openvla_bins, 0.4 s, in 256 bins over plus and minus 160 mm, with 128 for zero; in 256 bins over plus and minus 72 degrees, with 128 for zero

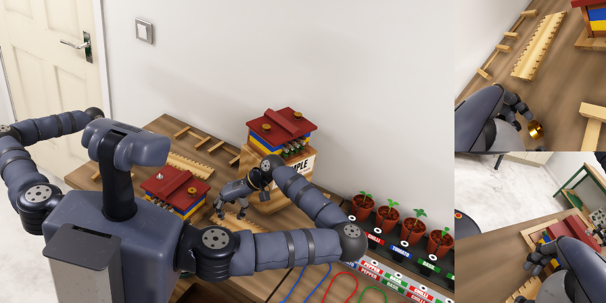R 11 196 1492, -7 79 61, -99 -10 2, 36, tips 15 21 124, 24 72 125, 6 72 125, -10 40 66, -22 39 60. L -363 30 1786, -7 80 59, -90 21 -38, 26, tips 15 -19 124, 15 -75 125, 6 -44 74, -10 -40 66, -22 -39 60. Base. Camera 1153, 7 -79 -61

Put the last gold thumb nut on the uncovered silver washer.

128 128 128 128 128 128 96 128 128 128 128 128 128 128 128 128 128 128 128 128 128 128 126 128 131 81 139 108 68 128 128 128 128 128 128 128 128 128 128 128 128 128 128 128 128 128 128
